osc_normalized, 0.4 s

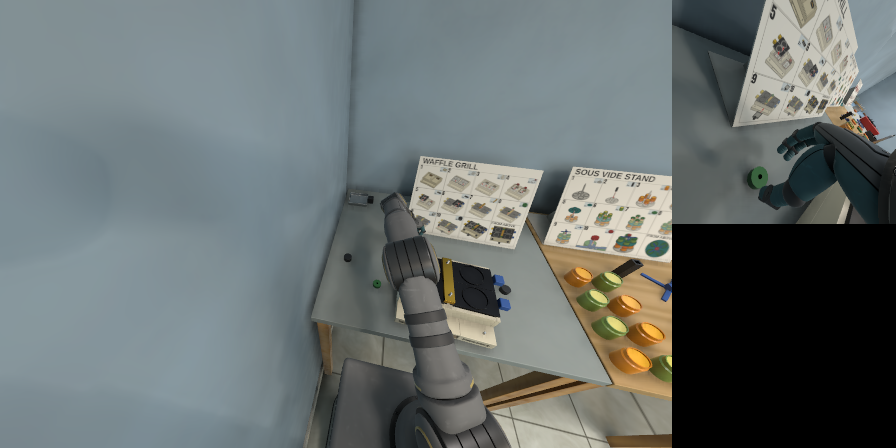R 626 25 60, 0 -1 -100, 44 -90 0, 44, tips 12 11 105, 20 68 106, 6 67 105. Base. Camera 19 177 694, 69 15 -71, 21 -98 0

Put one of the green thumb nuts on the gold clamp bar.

[-0.004, 0.001, -0.203, 0.012, 0.003, 0.000, -0.11, 0.000, 0.000, 0.000, 0.000, 0.000, 0.000, 0.000, 0.000, 0.000, 0.000, 0.000, 0.000]
